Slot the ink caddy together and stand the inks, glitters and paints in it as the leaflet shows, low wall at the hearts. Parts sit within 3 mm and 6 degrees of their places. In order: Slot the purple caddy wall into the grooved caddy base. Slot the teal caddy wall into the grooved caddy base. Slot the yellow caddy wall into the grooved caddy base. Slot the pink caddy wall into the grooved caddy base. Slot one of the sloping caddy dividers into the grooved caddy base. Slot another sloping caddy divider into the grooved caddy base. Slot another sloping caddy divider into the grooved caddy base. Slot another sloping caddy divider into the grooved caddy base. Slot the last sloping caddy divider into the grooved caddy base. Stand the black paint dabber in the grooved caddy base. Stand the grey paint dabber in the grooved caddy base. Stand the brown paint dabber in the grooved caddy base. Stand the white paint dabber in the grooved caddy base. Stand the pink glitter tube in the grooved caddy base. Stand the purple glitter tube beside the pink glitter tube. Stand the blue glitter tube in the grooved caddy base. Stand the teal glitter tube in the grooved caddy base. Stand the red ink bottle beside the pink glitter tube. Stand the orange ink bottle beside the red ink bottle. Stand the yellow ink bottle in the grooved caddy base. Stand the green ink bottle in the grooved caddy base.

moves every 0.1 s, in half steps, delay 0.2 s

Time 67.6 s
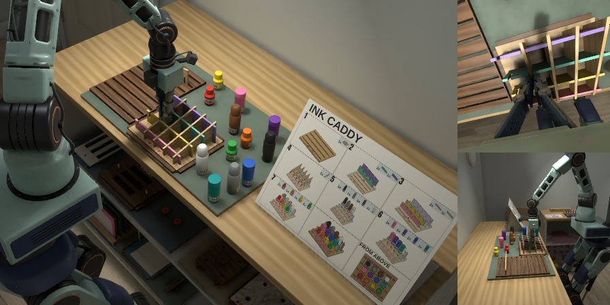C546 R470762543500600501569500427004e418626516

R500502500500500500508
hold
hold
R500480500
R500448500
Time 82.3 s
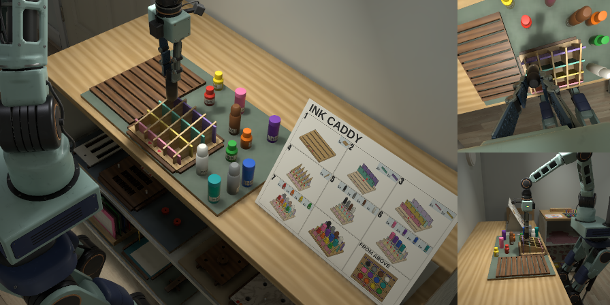C546 R474732554501600501569500427027e412619507

R500524500
R500536500
R500548500
R500552500
R500548500
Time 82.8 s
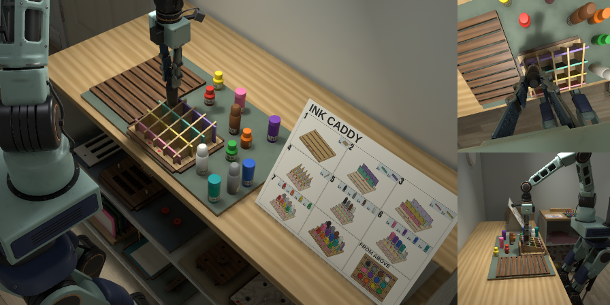C546 R474740554501600500568499427027e413623512

R500538500
R500522500
R501510498
hold
hold
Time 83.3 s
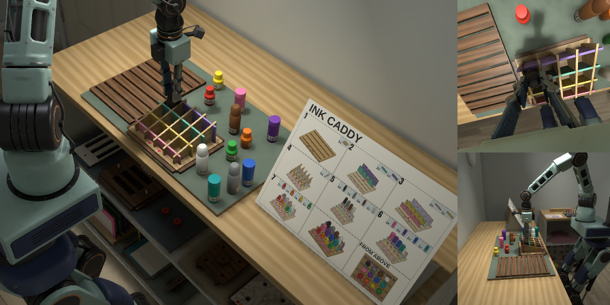C546 R474750554501600500568499427027e415626516

hold
R500500500500500500510
R500500500500500500507
hold
hold
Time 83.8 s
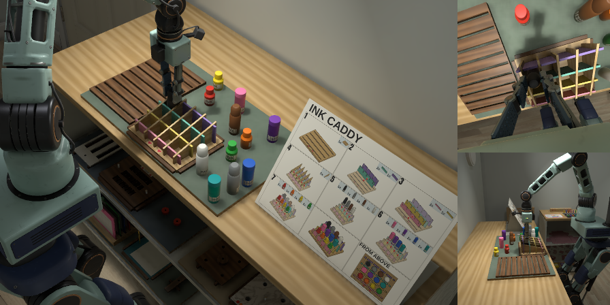C546 R474750554501600500568499427034e415626516

R500484500
R500456500
R500428500e484474468
R501412498e483470461
R510412485500504500500e491468456
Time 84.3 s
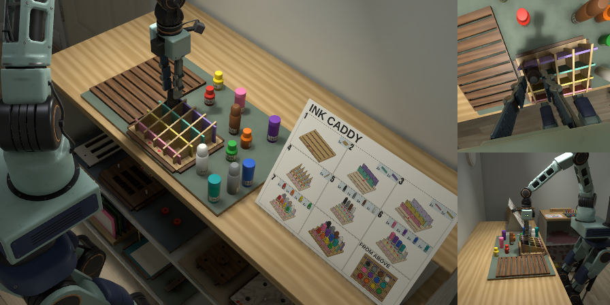C546 R474741554501600500568500427034e413622511

R526422460500510500500e501470453
R540446440499518502500
R550480425499524502500
R554506420499526502503
R554518418500526500500
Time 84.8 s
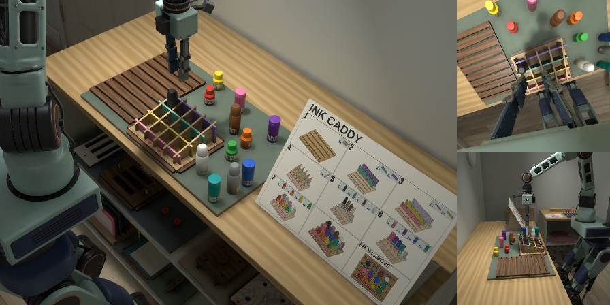C546 R482724541501600501559500419034e414615500

R553524417498526499504
R553526417498526499500e529506509
R554528420500524500500e534510513
R553526422500524500500e539512510
R553526417498526499500e543512510
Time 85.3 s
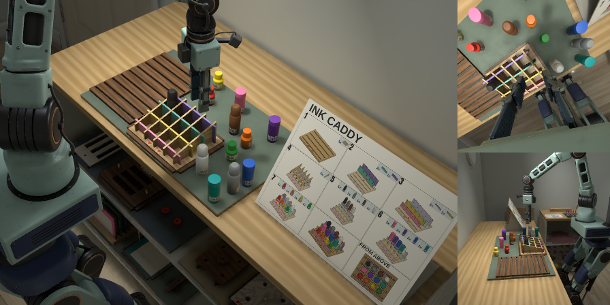C546 R497730519500600501537501407040e423615500

R552526419498526499500e548514509
R553528422500526500500e552518509
R553530422500526500500e557522509
R545530432501522498500e554522505
R532530448499514497500
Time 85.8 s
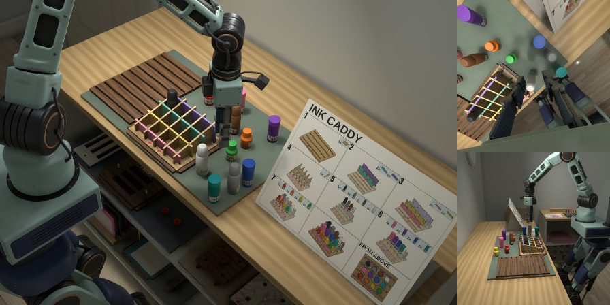C546 R511738496499600501513501401040e438620502

R518524468498508499500
R509512488
hold
hold
hold
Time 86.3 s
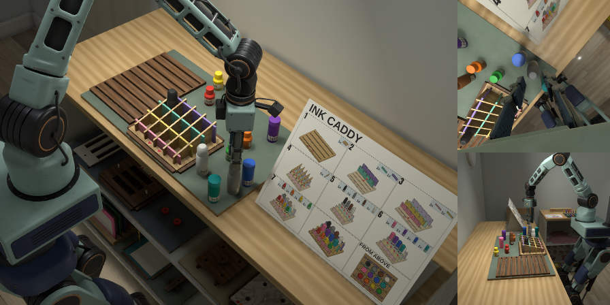C546 R516743489500600501506501400040e445623503

hold
R502512501
R504524501501500498500
R504534501
R500538500
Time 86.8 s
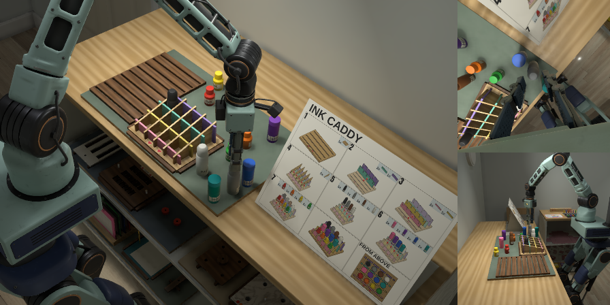C546 R517746489501600501506501400040e447624503

R500532500
R500522500
R500512500
hold
hold
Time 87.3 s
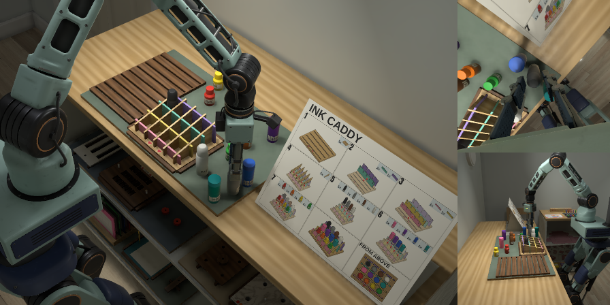C546 R517753489501600501506501400040e450627505

R500498500500500500461
hold
hold
hold
hold
hold
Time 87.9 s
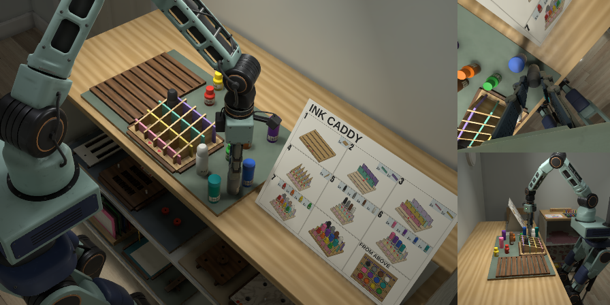C546 R517753489501600501506501400027e450627505

R500496500
R500472500
R499442502
R496418505e457468484
R491408512e451466484
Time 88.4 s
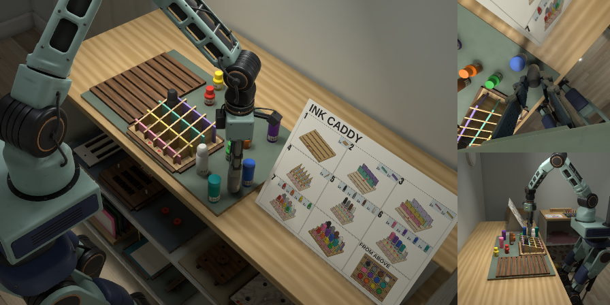C546 R517747489501600501506501400027e447624503

R480416531499504502500e444470485
R470432551500508500500e440476490
R459454570500510500500e440484501
R451476578499510502500
R447492583499510502500
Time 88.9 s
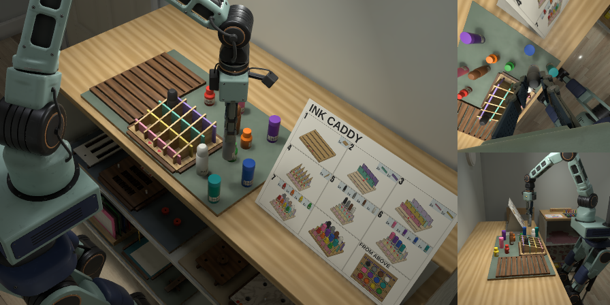C546 R510726500501600501501501400027e431617500

R447500583500512500500
R447502585502512501500
R447502583502510501500e457510522
R447504583502510501500
R447506585500510500500
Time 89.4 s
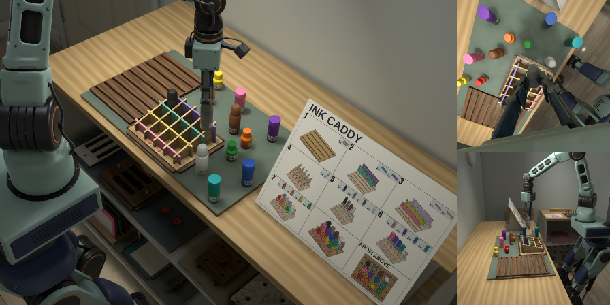C546 R496726523501600501490501400027e418617505

R449510583500510500500
R451514578502510501500
R463524559502508501500
R477530538502506501500e486522525
R490520520
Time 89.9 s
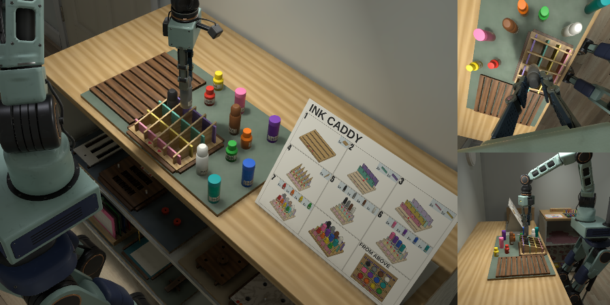C546 R482730544501600500481500402027e409622512

hold
hold
hold
R500504500497500501500
R500510500
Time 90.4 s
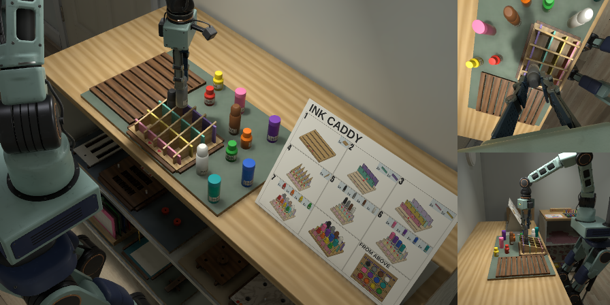C546 R481732546501600501480501402027e408624514

R500518500
R501524498
R501536498
R500548500
R501554498
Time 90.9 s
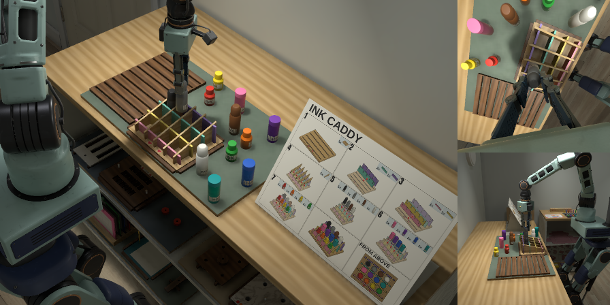C546 R481738546500600500480500402027e409627517

R501552498
R500536500
R500522500
hold
R498502499
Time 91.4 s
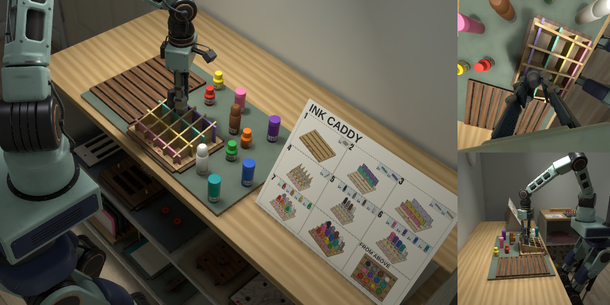C546 R481750546500600500480500402027e412631521

R498500499500498500500
hold
hold
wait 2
R500500500500500500510
R500500500500500500507
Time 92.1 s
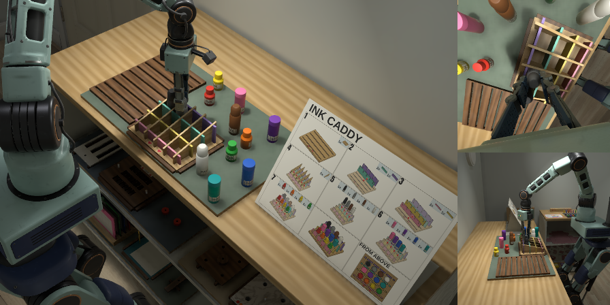C546 R481750546500600500480500402027e412631521

hold
hold
R500484500e492498499
R499458502
R508432501
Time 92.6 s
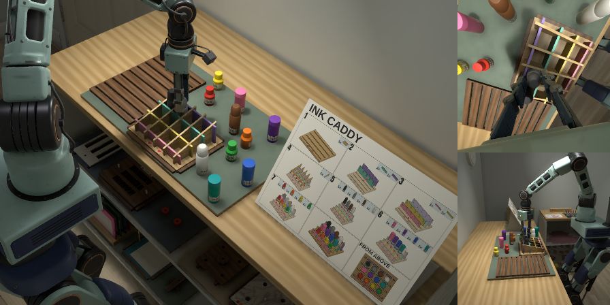C546 R481749546500600500480500402034e411631521

R520418497
R542428497500500500503
R570456495
R588488493499500502506e561526525
R593514492
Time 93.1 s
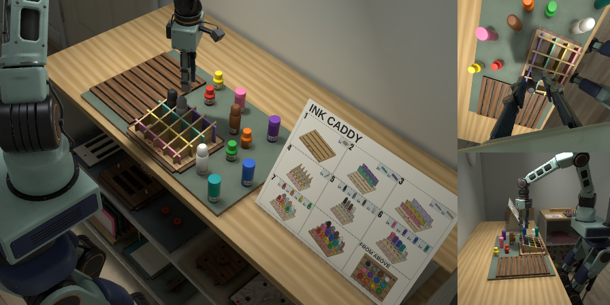C546 R490731545501600500480500402037e415626516

R591530492
R588538493
R575542494
R551544496
R527534497
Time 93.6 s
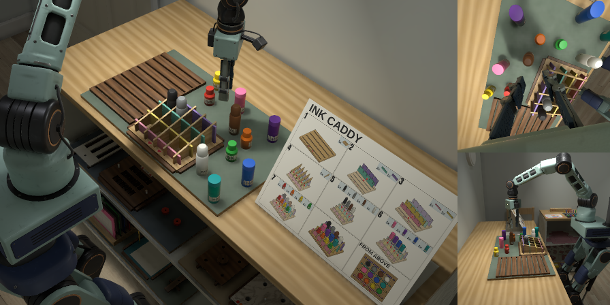C546 R514739543499600500480500402041e435637523

hold
R500502500
hold
hold
R500510504501502498500
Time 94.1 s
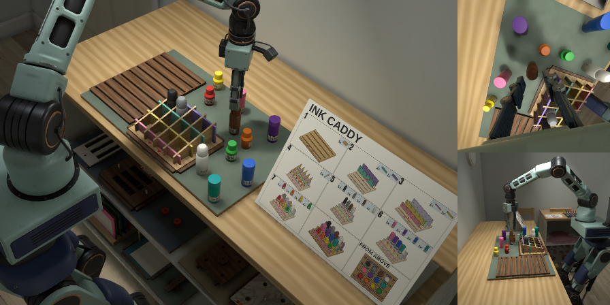C546 R517743543500600500480500402041e438640524

R502522507
R502534505
R502536501e504518512
R501530498e503516510
R500522500e502510505
